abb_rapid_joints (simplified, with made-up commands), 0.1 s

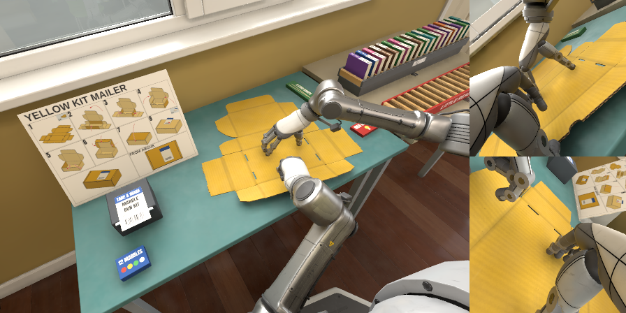R joints 42 28 -47 93 63 -61 -34, 640 -28 15, 16 2 -99, 10 99 4, 104, tips 9 -10 133, 24 110 136, 7 113 135, -11 113 131. L joints 7 15 -54 119 -28 -74 47, 497 24 34, 33 -2 -94, -92 20 -33, 30, tips 14 -17 123, 17 -78 123, 6 -47 80, -11 -43 71. Torso joints 648. Base. Camera 120 288 649, 64 -17 -75, -33 -94 -7
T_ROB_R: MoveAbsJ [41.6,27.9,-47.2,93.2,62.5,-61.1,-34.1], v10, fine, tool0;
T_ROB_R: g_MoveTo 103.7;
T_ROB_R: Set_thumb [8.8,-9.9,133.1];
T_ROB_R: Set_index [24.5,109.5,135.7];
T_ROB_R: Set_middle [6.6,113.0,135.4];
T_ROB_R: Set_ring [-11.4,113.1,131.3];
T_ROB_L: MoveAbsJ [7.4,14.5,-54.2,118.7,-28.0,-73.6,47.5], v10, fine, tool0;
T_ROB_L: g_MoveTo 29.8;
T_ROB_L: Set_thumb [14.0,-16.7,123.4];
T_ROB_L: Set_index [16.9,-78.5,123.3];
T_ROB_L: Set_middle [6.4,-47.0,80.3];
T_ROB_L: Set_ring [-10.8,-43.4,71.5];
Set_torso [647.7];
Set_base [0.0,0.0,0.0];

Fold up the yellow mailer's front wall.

T_ROB_R: MoveAbsJ [41.2,27.4,-47.8,91.3,63.5,-60.6,-36.0], v100, fine, tool0;
T_ROB_R: g_MoveTo 90.4;
T_ROB_R: Set_thumb [10.6,6.1,136.7];
T_ROB_R: Set_index [28.2,98.4,137.8];
T_ROB_R: Set_middle [7.5,112.1,135.3];
T_ROB_R: Set_ring [-11.4,113.0,131.4];
T_ROB_L: MoveAbsJ [8.4,14.5,-53.5,118.8,-27.4,-73.8,46.9], v60, fine, tool0;
T_ROB_L: g_MoveTo 14.9;
T_ROB_L: Set_thumb [17.0,-31.7,120.4];
T_ROB_L: Set_index [16.9,-79.2,123.4];
T_ROB_L: Set_middle [6.4,-47.0,80.9];
T_ROB_L: Set_ring [-10.8,-44.0,71.2];
Set_torso [646.6];
Set_base [0.1,0.1,0.0];
